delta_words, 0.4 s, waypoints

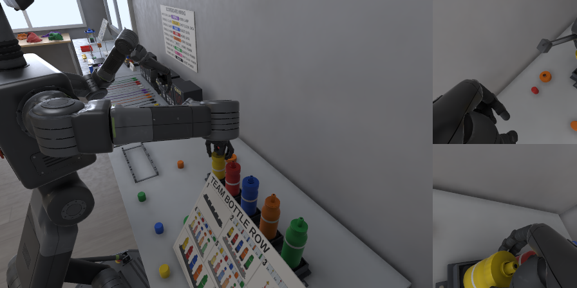R 2 581 792, 0 100 1, 99 1 -15, 47, tips 15 15 124, 24 76 126, 6 78 125, -10 40 59, -21 40 53. L -226 381 977, 0 100 0, -95 0 -32, 8, tips 15 -30 125, 15 -63 126, 6 -43 75, -10 -40 66, -22 -39 59. Base. Camera 732, -1 56 83, 100 1 0

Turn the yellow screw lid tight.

R down 1 tipnear 1 cw 50 close 15t504539489i497481495m500479494r500501498l500501498 L right 0 tipaway 0t500500500i501500500m500500499r500500500l500500500 B500500500
